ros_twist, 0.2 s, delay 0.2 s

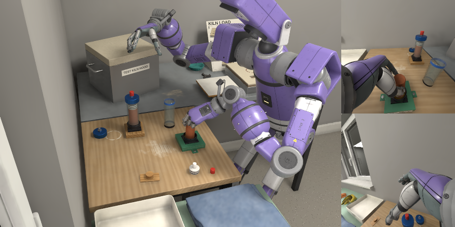R 441 -302 361, 36 70 -62, 92 -17 35, 96, tips 15 -12 123, 21 106 124, 4 106 125, -13 107 122. L 370 -101 103, -9 -53 -84, -99 16 0, 20, tips 16 -23 124, 15 -71 125, 7 -45 62, -10 -43 56. Base. Camera 1072 714 818, -50 -68 -53, -81 59 0

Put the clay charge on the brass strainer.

right_twist: {linear: {x: 0.000, y: 0.000, z: 0.000}, angular: {x: 0.00, y: 0.00, z: 0.00}}
right_gripper: {position: 0.096}
right_thumb: {thumb_x: 0.000, thumb_y: 0.000, thumb_z: 0.000}
right_index: {index_x: 0.000, index_y: 0.000, index_z: 0.000}
right_middle: {middle_x: 0.000, middle_y: 0.000, middle_z: 0.000}
right_ring: {ring_x: 0.000, ring_y: 0.000, ring_z: 0.000}
left_twist: {linear: {x: 0.002, y: 0.005, z: 0.055}, angular: {x: 0.00, y: 0.00, z: 0.00}}
left_gripper: {position: 0.024}
left_thumb: {thumb_x: -0.001, thumb_y: 0.011, thumb_z: 0.001}
left_index: {index_x: -0.001, index_y: -0.007, index_z: 0.000}
left_middle: {middle_x: 0.000, middle_y: 0.000, middle_z: 0.000}
left_ring: {ring_x: 0.000, ring_y: 0.000, ring_z: 0.000}
cmd_vel: {linear: {x: 0.000, y: 0.000}, angular: {z: 0.00}}
